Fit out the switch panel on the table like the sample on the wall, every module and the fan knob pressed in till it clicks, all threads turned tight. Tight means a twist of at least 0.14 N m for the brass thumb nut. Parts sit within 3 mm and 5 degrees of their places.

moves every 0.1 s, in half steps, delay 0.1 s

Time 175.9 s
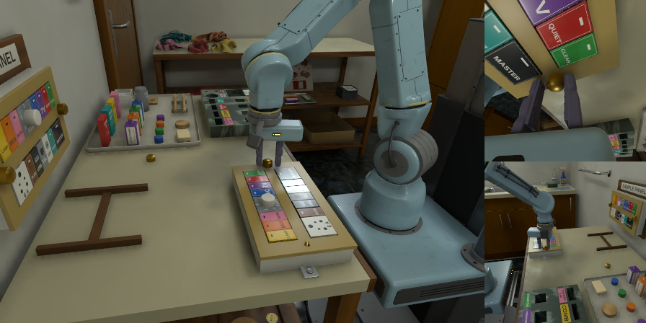C528 R515585404500600501402501480028e573490441

R505502489500386500500
R507502489500388500500
R509500491500388498500
R511500495500386498500
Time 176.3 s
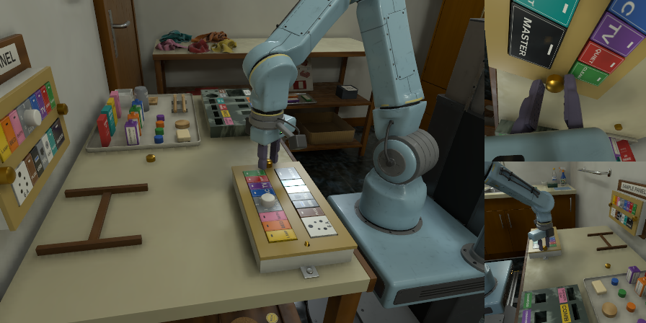C528 R516585402500600501442501419028e570493448

R512500497500386500500
R514500500500386500500
R514500502500386500500
R509502505500388498500
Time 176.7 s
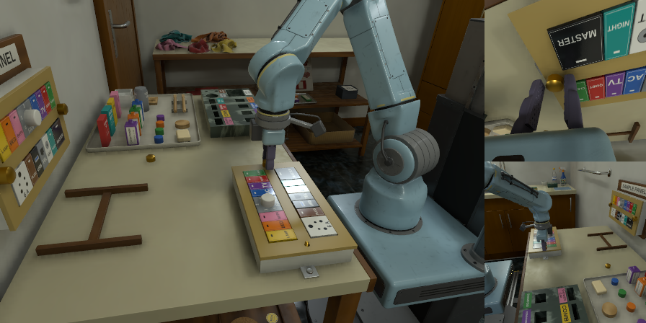C528 R519585402500600501533501406028e563500462

R509500507500388498500e472536549
R509500507500390500500e474538549
R509500509498390500500
R505500511500394498500
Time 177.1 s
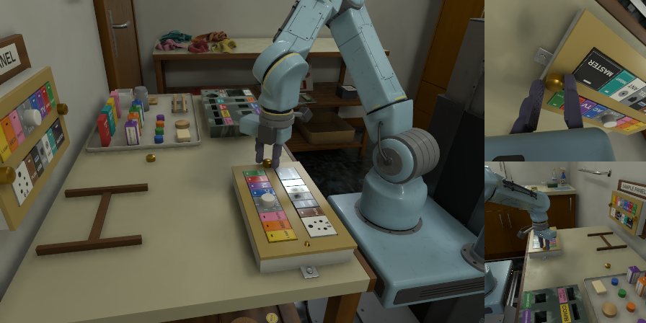C528 R521585403499600501587501452028e559506469

R501500512500394498500
R499500512500396500500e480534532
R499502512500402500500e480534530
R497502510500402500500e483530524
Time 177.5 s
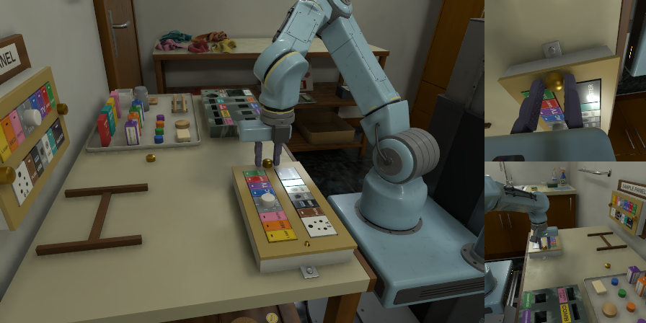C528 R521585406499600501596500527028e555513477

R495500507498400498500e485526520
R491500509500402498500e486524518
R489500507500404500500e484522514
R489500505500402500500e482524514
